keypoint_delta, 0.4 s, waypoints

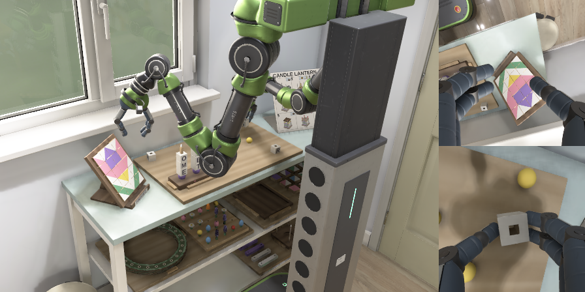R 154 997 2004, -4 94 35, 56 -27 79, 26, tips 0 -22 144, 12 22 146, -12 21 146. L -256 715 1343, -7 100 2, -96 -6 -27, 43, tips 0 30 146, 12 -30 146, -12 -29 146. Base. Camera 1075, 2 49 87, 100 -3 0

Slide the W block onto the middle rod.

R483477407491477559433466538t500520492i500484495m500483494 L500500499495500500503501502t500500500i500500500m500501500 B500500500
